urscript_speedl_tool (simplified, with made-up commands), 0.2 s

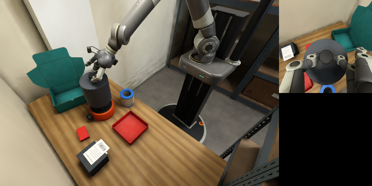R -254 490 600, -61 77 -18, -29 -1 96, 29, tips 0 -27 175, 30 104 173, 0 25 177, -30 104 173. Base. Camera 811, 0 72 70, 100 -1 0

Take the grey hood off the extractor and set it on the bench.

speedl(in_tool([0.129, 0.004, -0.155, 0.02, -0.01, -0.03]), a=5)
rq_move(231)
set_thumb([0.000, 0.000, 0.000])
set_index([0.000, 0.000, 0.000])
set_middle([0.000, 0.000, 0.000])
set_ring([0.000, 0.000, 0.000])
set_base([0.000, 0.000, 0.00])
